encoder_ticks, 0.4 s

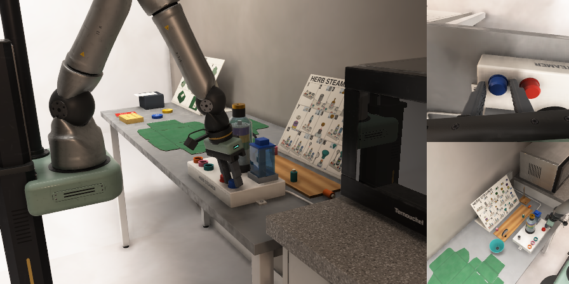R joints 45 26 10 131 8 12 -54, 392 -232 63, 22 -4 -97, -16 98 -7, 37. Torso joints 541. Base. Camera -117 -1217 491, 40 87 -28, 90 -43 -4
2564,2345,2162,3539,2139,2181,1431,37,541,0,0,2048

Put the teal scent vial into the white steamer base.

2527,2250,2130,3521,2130,2295,1480,37,541,0,0,2048
